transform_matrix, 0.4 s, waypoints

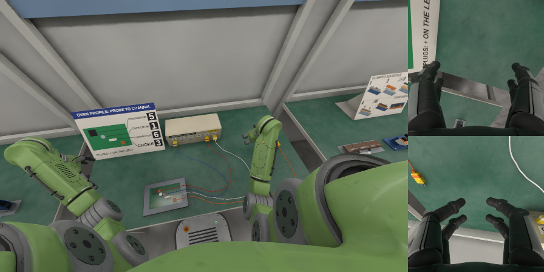R 481 -366 112, 37 -15 -92, 1 99 -16, 38, tips 19 -27 147, 18 27 147, -18 27 147, -18 -27 147. L 418 477 136, 5 -3 -100, -96 -27 -4, 126, tips 18 74 147, 18 -74 147, -18 -74 147, -18 74 147. Base. Head -11 55. Camera 103 -12 765, 56 -11 -82, -18 -98 0
right matrix: -0.929 0.009 0.370 0.481 -0.052 0.987 -0.155 -0.366 -0.367 -0.163 -0.916 0.112; gripper: 0.038; thumb: 0.019 -0.027 0.147; index: 0.018 0.027 0.147; middle: -0.018 0.027 0.147; ring: -0.018 -0.027 0.147
left matrix: 0.271 -0.961 0.055 0.418 -0.961 -0.273 -0.034 0.477 0.048 -0.044 -0.998 0.136; gripper: 0.126; thumb: 0.018 0.074 0.147; index: 0.018 -0.074 0.147; middle: -0.018 -0.074 0.147; ring: -0.018 0.074 0.147
base: 0.000 0.000 0.000
head: -0.185 0.959

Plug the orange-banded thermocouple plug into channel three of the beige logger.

right matrix: -0.950 0.027 0.313 0.449 -0.064 0.959 -0.276 -0.513 -0.307 -0.282 -0.909 0.098
left matrix: 0.271 -0.961 0.055 0.419 -0.962 -0.273 -0.033 0.477 0.046 -0.044 -0.998 0.136
